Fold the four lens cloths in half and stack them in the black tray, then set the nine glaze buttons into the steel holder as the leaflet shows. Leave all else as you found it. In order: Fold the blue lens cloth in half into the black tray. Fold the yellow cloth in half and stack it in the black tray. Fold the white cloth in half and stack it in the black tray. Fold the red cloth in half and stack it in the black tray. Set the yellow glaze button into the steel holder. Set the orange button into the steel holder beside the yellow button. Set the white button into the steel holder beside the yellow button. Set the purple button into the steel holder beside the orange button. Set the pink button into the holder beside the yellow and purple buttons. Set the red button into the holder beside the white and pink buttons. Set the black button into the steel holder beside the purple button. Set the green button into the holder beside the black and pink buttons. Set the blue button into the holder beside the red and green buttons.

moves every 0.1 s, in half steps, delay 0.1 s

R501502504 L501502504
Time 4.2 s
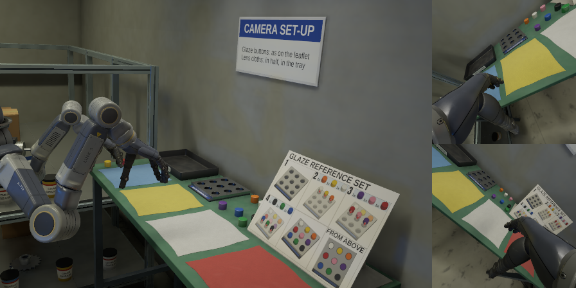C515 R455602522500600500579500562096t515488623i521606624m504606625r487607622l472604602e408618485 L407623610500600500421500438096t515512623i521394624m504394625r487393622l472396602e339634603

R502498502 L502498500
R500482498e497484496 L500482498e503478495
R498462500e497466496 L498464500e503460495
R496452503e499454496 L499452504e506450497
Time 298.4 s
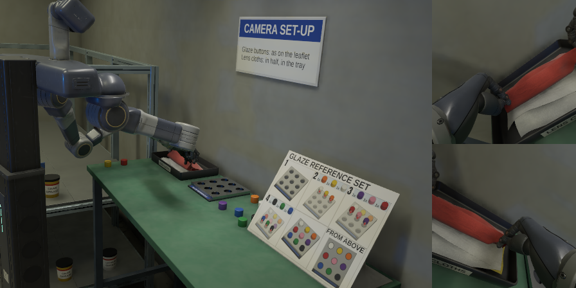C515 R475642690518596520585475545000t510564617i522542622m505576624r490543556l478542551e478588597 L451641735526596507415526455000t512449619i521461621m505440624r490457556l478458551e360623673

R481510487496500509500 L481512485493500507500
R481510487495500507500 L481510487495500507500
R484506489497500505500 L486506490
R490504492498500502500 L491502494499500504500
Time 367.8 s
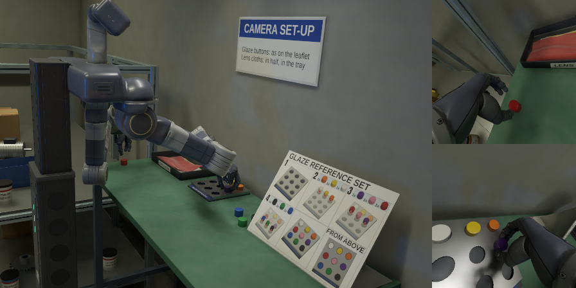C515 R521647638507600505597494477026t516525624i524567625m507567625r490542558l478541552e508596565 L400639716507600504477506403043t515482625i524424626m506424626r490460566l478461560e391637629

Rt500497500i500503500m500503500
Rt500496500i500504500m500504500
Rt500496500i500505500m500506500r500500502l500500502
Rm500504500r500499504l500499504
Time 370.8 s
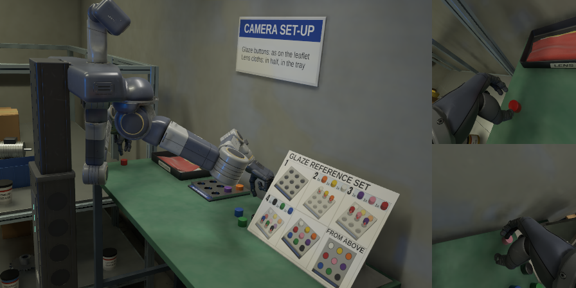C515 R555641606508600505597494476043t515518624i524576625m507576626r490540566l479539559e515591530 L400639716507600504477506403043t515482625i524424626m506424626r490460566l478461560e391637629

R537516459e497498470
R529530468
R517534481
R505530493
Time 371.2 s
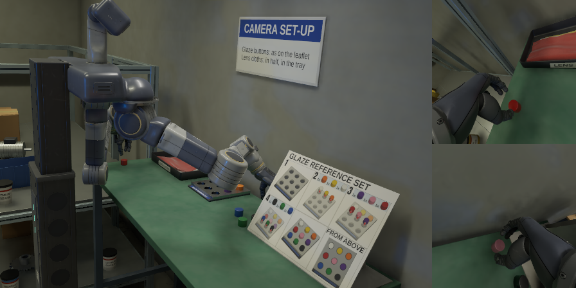C515 R563646598507600505597494476043t515518624i524576625m507576626r490540566l479539559e513593525 L400639716507600504477506403043t515482625i524424626m506424626r490460566l478461560e391637629

R500520498
hold
R498500498
hold
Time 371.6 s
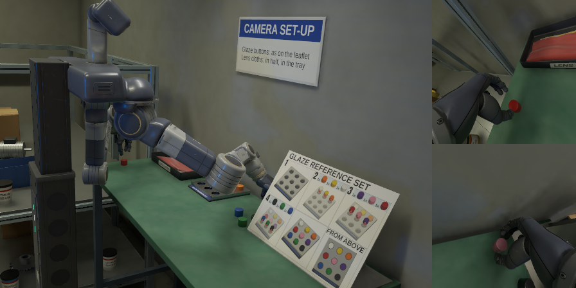C515 R563650598508600505597494476043t515518624i524576625m507576626r490540566l479539559e513594525 L400639716507600504477506403043t515482625i524424626m506424626r490460566l478461560e391637629

hold
Rt500505500i500492500m500494500
Ri500490500
Rt500505500i500495500m500494500
Rt500504500i500496500m500495500
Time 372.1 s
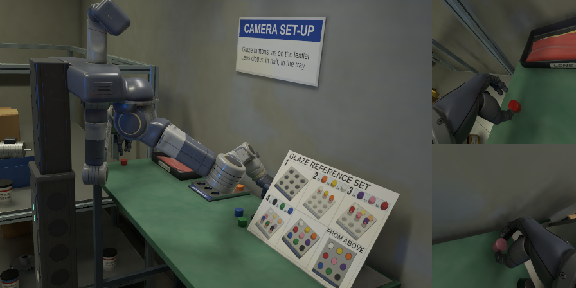C515 R563650598508600505597494476032t515522624i524568625m507570626r490540566l479539559e513594525 L400639716507600504477506403043t515482625i524424626m506424626r490460566l478461560e391637629

Rt500504500
Rt500504500
Rt500503499m499498499
Rt501506499i499497499m499497499r500500497l500500498
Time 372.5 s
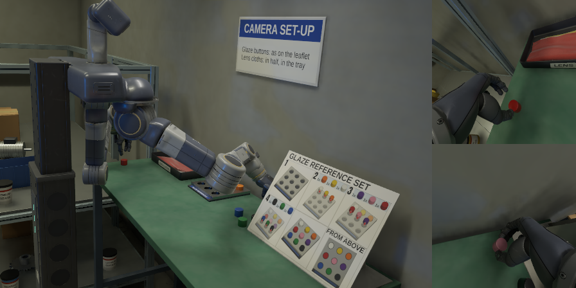C515 R563650598508600505597494476027t515525625i524567626m507567626r490540566l479539559e513594525 L400639716507600504477506403043t515482625i524424626m506424626r490460566l478461560e391637629

Ri499496499l501500497
Rt501507499i499495499m500496499r500500497
Rr500500497l501501498
Rr500500497l500500498
Rt500507498r500500497l500500498
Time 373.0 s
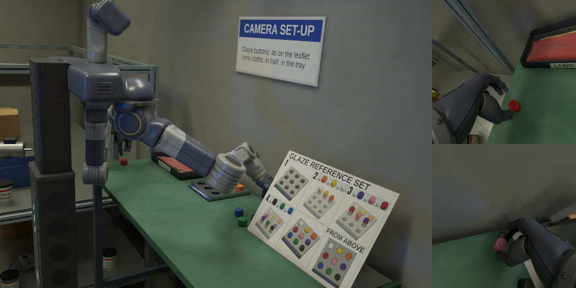C515 R563650598508600505597494476025t515525624i524566625m506565625r490540562l479540556e513594525 L400639716507600504477506403043t515482625i524424626m506424625r490460566l478461560e391637629

R498492498r500501497l500500498
R498480500
R493466507
R482458522498498500500r499501499l500501499e513478518
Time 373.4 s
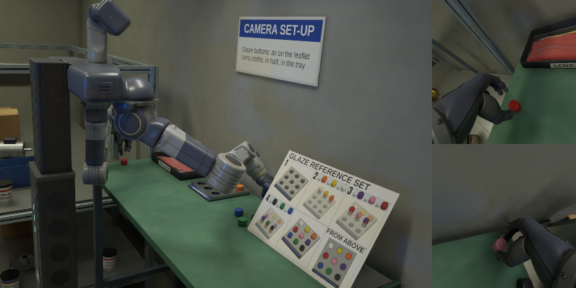C515 R563647598508600505597494476025t515525624i524566625m506565625r490541559l479540553e513593525 L400639716507600504477506403043t515482625i524424626m506424626r490460566l478461560e391637629

R468460534e514480530
R458470546e509490539
R452482551e507496548
R446488552e505498552
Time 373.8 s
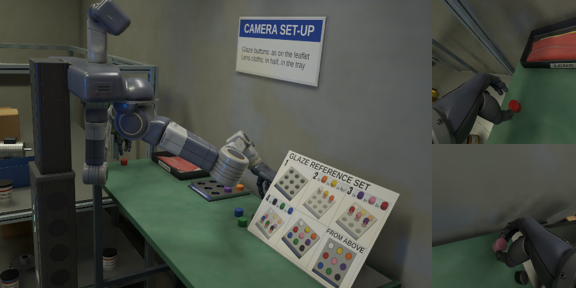C515 R556640606508600504597494477025t515525624i524566625m506565625r490541558l478541553e516590533 L400639716507600504477506403043t515482625i524424626m506424626r490460566l478461560e391637629

R443490555e502500555
R443490555e499502559
R443494555e497502560
R443496555e493502562
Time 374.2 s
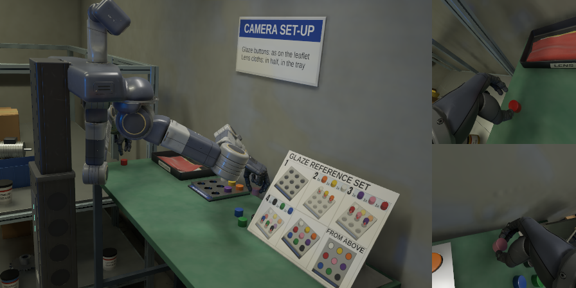C515 R544638618508600504597493477025t515525624i524566625m506565625r490541558l478541553e516590546 L400639716507600504477506403043t515482625i524424626m506424626r490460566l478461560e391637629

R443496555e491500563
R445498555e487502561
R445500555e483502562
R445500553e481500562
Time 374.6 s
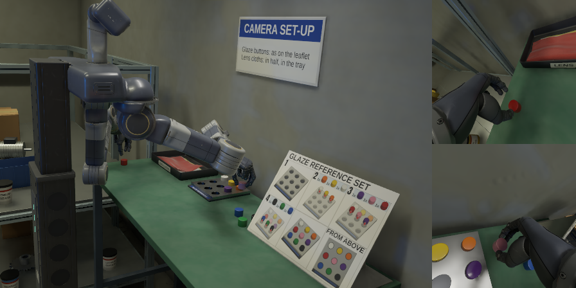C515 R532638631508600504597494477025t515525624i524566625m506565625r490541558l478541553e513591559 L400639716507600504477506403043t515482625i524424626m506424626r490460566l478461560e391637629

R445500553e479498561
R447500554e475498562
R450506552e472500556
R455516545e470502550
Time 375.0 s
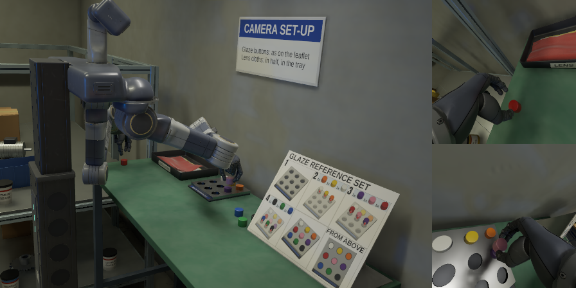C515 R520638643508600504597494477025t515525624i524566625m506565625r490541558l478541553e507590573 L400639716507600504477506403043t515482625i524424626m506424626r490460566l478461560e391637629

R465522533
R477524520
R489518508
hold
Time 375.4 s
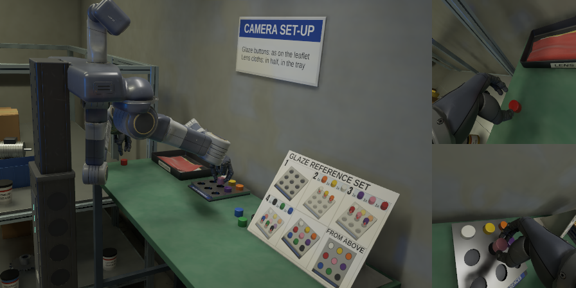C515 R514643650507600503597494477025t515525624i524566625m506565625r490541558l478541553e503592579 L400639716507600504477506403043t515482625i524424626m506424626r490460566l478461560e391637629

R500500498502500500500
hold
hold
hold
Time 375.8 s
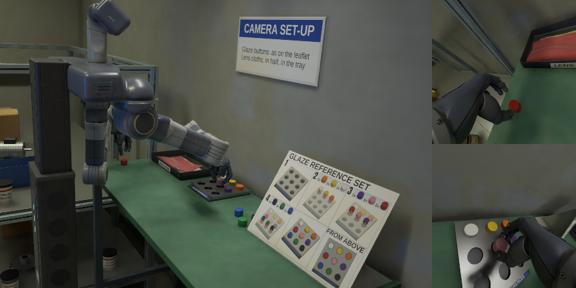C515 R514644650508600504597494477025t515525624i524566625m506565625r490541558l478541553e503592579 L400639716507600504477506403043t515482625i524424626m506424626r490460566l478461560e391637629

R502502498
R502504498
R499506496
R497506496
R500506498
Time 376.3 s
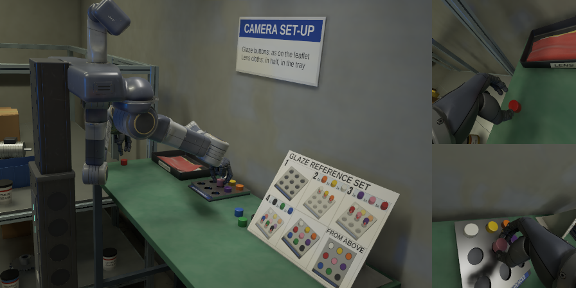C515 R514645650508600504597494477025t515525624i524566625m506565625r490541558l478541553e503593578 L400639716507600504477506403043t515482625i524424626m506424626r490460566l478461560e391637629

R500506498
R500508498
hold
hold
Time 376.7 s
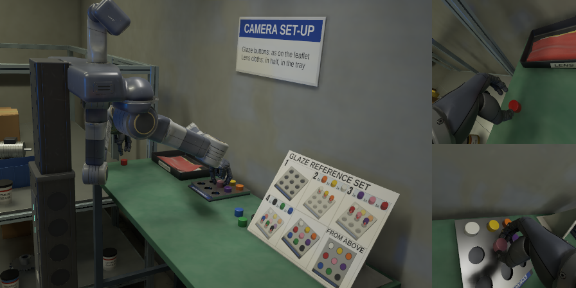C515 R514647650508600504597494477025t515525624i524566625m506565625r490541558l478541553e502594578 L400639716507600504477506403043t515482625i524424626m506424626r490460566l478461560e391637629

hold
R499498496t500504500i500497500m500499500
Rt501500500i500499500m500499500
Rt500499500i500502500m500501500
Rt500497500i500503500m500503500
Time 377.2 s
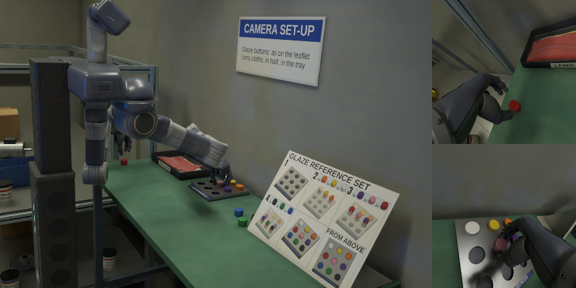C515 R514647650508600504597494477027t515524624i524566626m506565626r490541558l478541553e502594578 L400639716507600504477506403043t515482625i524424626m506424626r490460566l478461560e391637629

Rt500497500i500504500m500505500
Rt500496500i500506500m500507500r500500502l500500502
Rt500498500r500500503
Rr500500504l501498503
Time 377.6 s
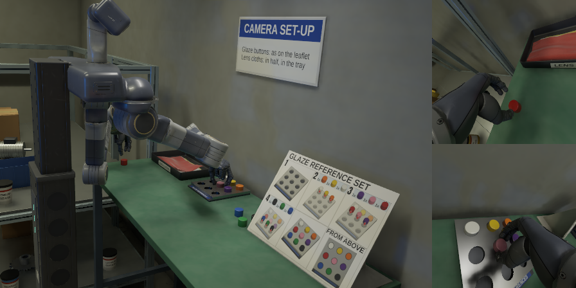C515 R514647650508600504597494477037t515520624i524572626m506572625r490541559l478541554e502594578 L400639716507600504477506403043t515482625i524424626m506424626r490460566l478461560e391637629

Rr500500504l501498503
Rl501499504
Rr500500502
Rr500500502
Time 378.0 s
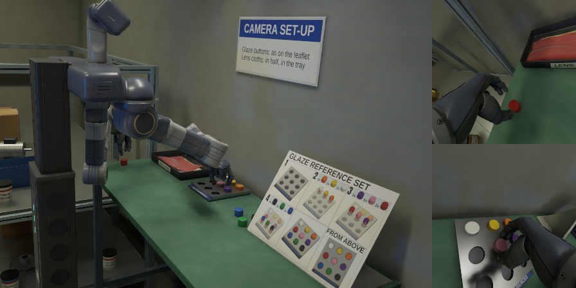C515 R514647650508600504597494477039t514520624i524574626m506574626r490541564l479539558e502594578 L400639716507600504477506403043t515482625i524424626m506424626r490460566l478461560e391637629

Rl500500501
Rr500499501
Rr500499501
R500490498t501499500i500501500m500502500
R500472498
R498460480t500497500i500502500m500503500
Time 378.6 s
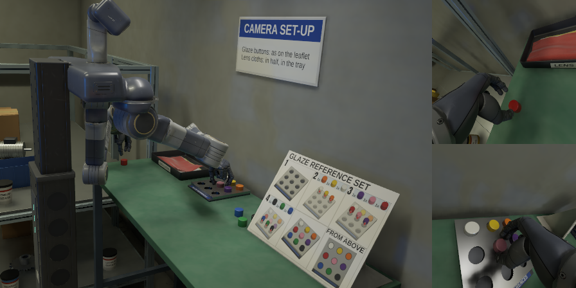C515 R514646650508600504597494477040t515519624i524574626m506575626r490540566l478539559e503593578 L400639716507600504477506403043t515482625i524424626m506424626r490460566l478461560e391637629

R496460446t500498500e529492460
R498468419500498500500t500497500i500503500m500502500e537500436
R501480404e535508423
R502488398498496500500t500498500i500502500m500502500
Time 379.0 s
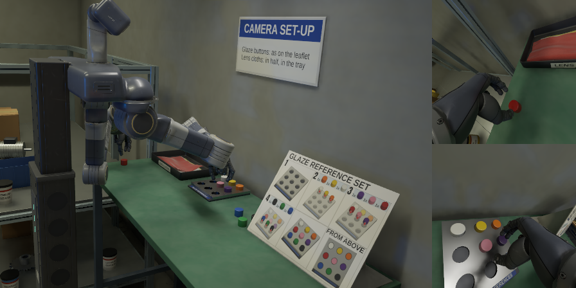C515 R514638638508600505597493478045t515517624i524577626m506577626r490540566l478539559e510593566 L400639716507600504477506403043t515482625i524424626m506424626r490460566l478461560e391637629

R503492396498496500500
R507492395500496500500t500498500i500502500m500502500e519510401
R509494395e514502396
R512492396498496500500t500497500i500503500m500502500e507498395
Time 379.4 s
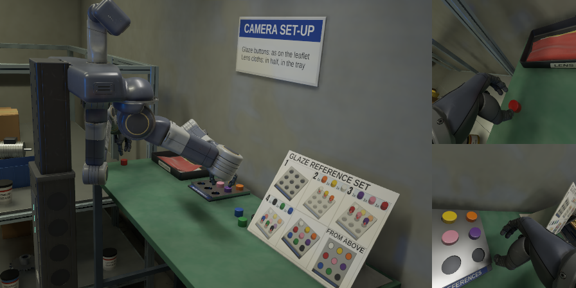C515 R515636616508600505598493480049t515515624i524579626m506579626r490540566l478539559e514595544 L400639716507600504477506403043t515482625i524424626m506424626r490460566l478461560e391637629

R514492398e501494392
R516490399498496500500t500497500i500503500m500503500e492490388
R516488399e483484383
R518488399500496500500t500497500i500503500m500503500e472474379
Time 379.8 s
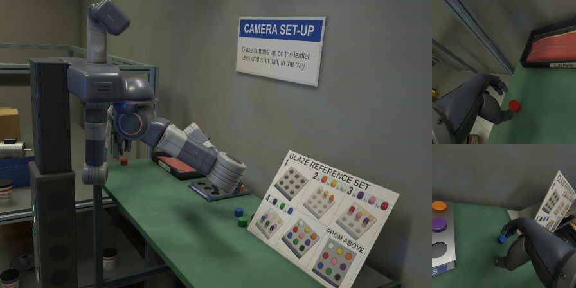C515 R519634594508600505598493483055t515512624i524582626m506582626r490540566l478539559e512593519 L400639716507600504477506403043t515482625i524424626m506424626r490460566l478461560e391637629

R521488401500496500500
R523488400498496500500t500497500i500503500m500503500
R527490402498496500500e432462384
R530492405t500497500i500503500m500503500e423458390
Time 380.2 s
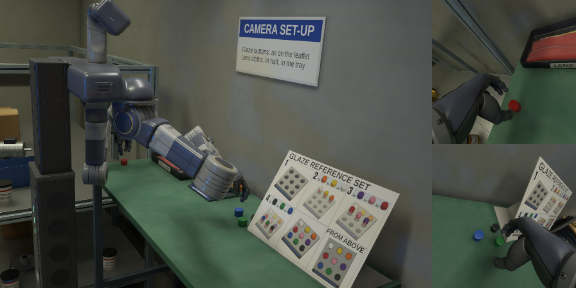C515 R523632572507600505599493487061t515509624i524585626m506585626r490540566l478539559e500586492 L400639716507600504477506403043t515482625i524424626m506424626r490460566l478461560e391637629

R534492406500498500500e413456404
R536494408500498500500t500497500i500503500m500503500e407458415
R538494408500498500500e406458428
R538494408500496500500t500496500i500503500m500503500e408458443 L498502498
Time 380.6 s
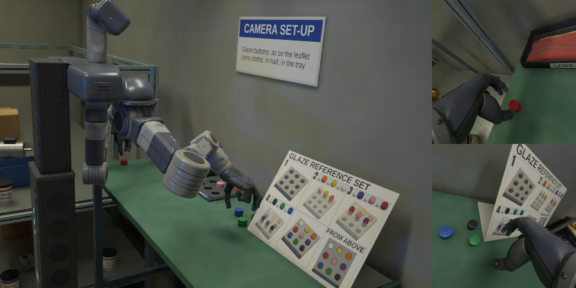C515 R531631552507600505599494489067t515506624i524588626m506588626r490540566l478539559e480576474 L400639716507600504477506403043t515482625i524424626m506424626r490460566l478461560e391637629

R538494408e417460458 L498506498
R540494407500498498500t500496500i500503500m500503500e428462470 L498514498
R542494409500498498500e439464479 L497522496
R542496409t500497500i500503500m500503500e453464486 L495524497
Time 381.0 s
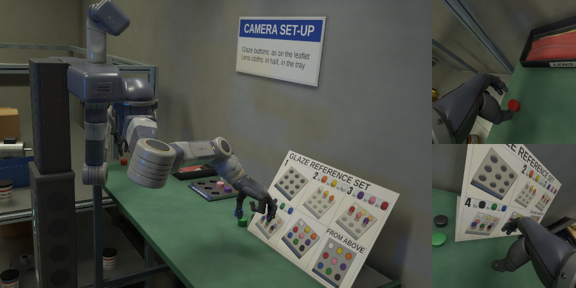C515 R540630531507600504599494491074t515502624i524591626m506591626r490540566l478539559e464568466 L400641715507600504477506403043t515482625i524424626m506424626r490460566l478461560e392637627

R543498411500498500500e472440493 L495526497
R543496413500496500500t500497500i499503500m500503500e487426498 L498526498
R544494417e496442503 L498526500
R540494430500498498500m500502500e498466502 L498522500
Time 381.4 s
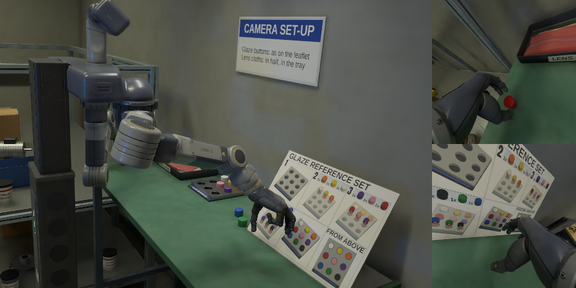C515 R550629512506600504600494493081t515499624i524595626m506594626r490540566l478539559e461554466 L400647715507600504477506403043t515482625i524424626m506424626r490460566l478461560e393637622

R529498448e505484503 L498516500
R517498469e500492500 L498510500
Re500496500
hold
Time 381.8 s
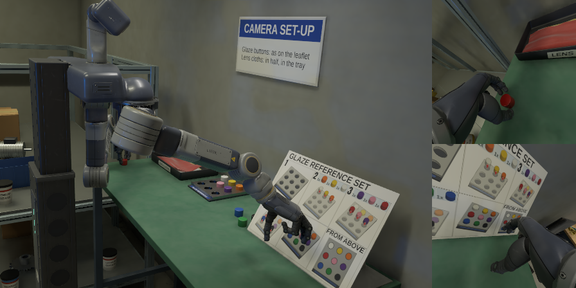C515 R556629502507600505600493494082t514498624i523596626m506595626r490540566l478539559e461552466 L400650715507600504477506403043t515482625i524424626m506424626r490460566l478461560e394637621

hold
hold
hold
hold
R496500503 L496500503
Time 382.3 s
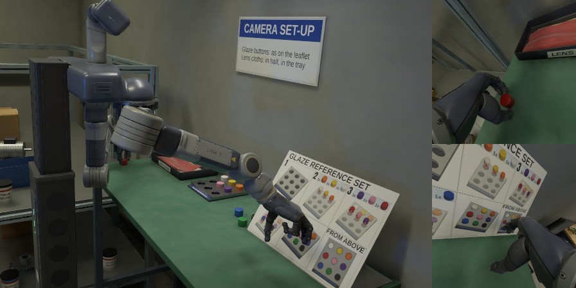C515 R556629502507600504600493494082t514498624i523595626m506595626r490540566l478539559e461552466 L400650715507600504477506403043t515482625i524424626m506424626r490460566l478461560e394637621

hold
R496498503
hold
hold
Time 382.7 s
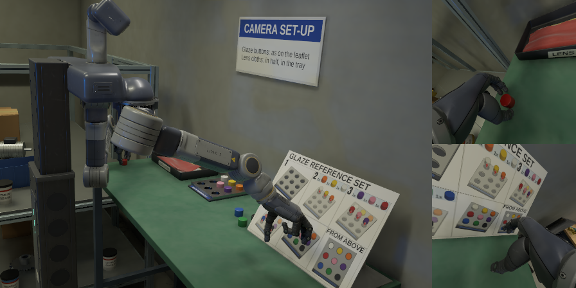C515 R556629503507600504600493494082t514498624i523595626m506595626r490540566l478539559e461552466 L400650715507600504477506403043t515482625i524424626m506424626r490460566l478461560e394637621

Lt500494500i500505500m500505500
Lt500493500i500506500
Lt500493500i500506500m500505500
Lt500495500i500506500m500505500
